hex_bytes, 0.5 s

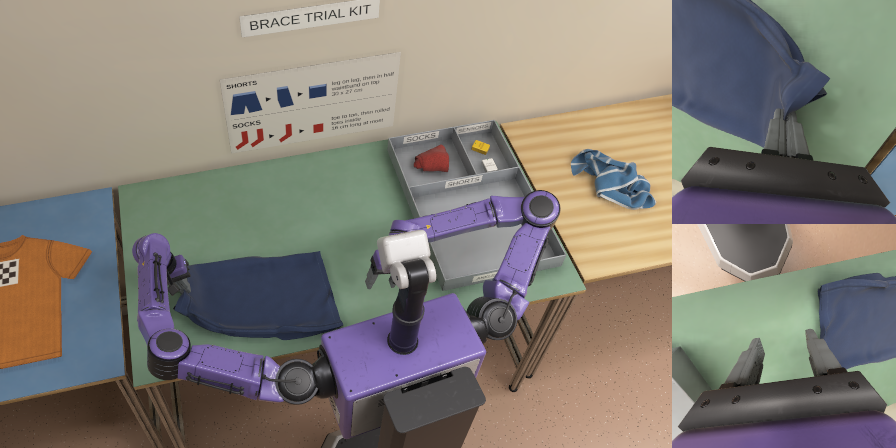R 141 1638 1032, -23 97 -6, -94 -24 -22, 59. L -407 1690 1042, 25 97 6, -94 25 -24, 5. Base. Camera 1770, 1 80 60, 100 -1 0

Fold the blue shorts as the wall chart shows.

8008008008008008005E97FE59661B7667F97FDFFF800800800
